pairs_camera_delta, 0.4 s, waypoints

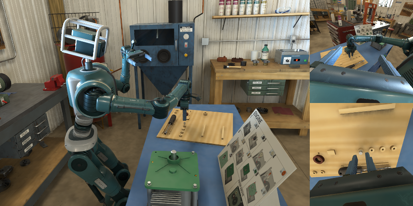R 181 89 1403, 4 93 37, -16 38 -91, 24. L -76 -264 1461, 58 49 -65, -81 34 -47, 110. Base. Camera 682, -4 -93 -37

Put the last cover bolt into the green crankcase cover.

R: position x=+2 y=+27 z=+13 rotation rx=+0.5 ry=+7.7 rz=+2.8 | L: position x=+0 y=+0 z=+0 | base forward=+0 left=+0 turn_left=+0.0
